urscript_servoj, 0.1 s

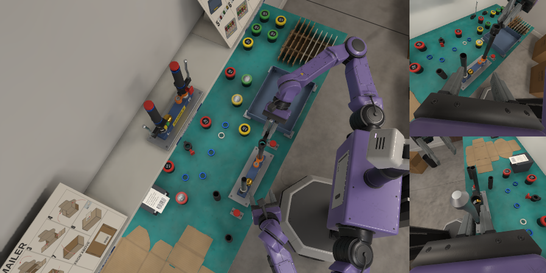R joints 102 77 96 129 105 65 -43, 424 -124 292, 20 73 -65, 96 -26 0, 15. L joints 113 81 87 136 102 61 -30, 400 122 301, 29 -71 -64, -93 -37 0, 62. Torso joints 718. Base. Camera 428 350 1556, 18 -31 -94, -96 -25 -10
servoj([1.7732, 1.3388, 1.6679, 2.2442, 1.8277, 1.1325, -0.7576]) # right
rq_move(214) # right
servoj([1.9769, 1.4164, 1.5228, 2.3813, 1.7771, 1.0644, -0.5270]) # left
rq_move(87) # left
set_torso([0.718])
set_base([0.000, 0.000, 0.0000])

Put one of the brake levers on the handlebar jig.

servoj([1.7617, 1.3504, 1.6641, 2.2499, 1.8395, 1.1142, -0.7671]) # right
rq_move(255) # right
servoj([1.9758, 1.4158, 1.5226, 2.3797, 1.7788, 1.0646, -0.5307]) # left
set_base([0.000, 0.000, -0.0003])
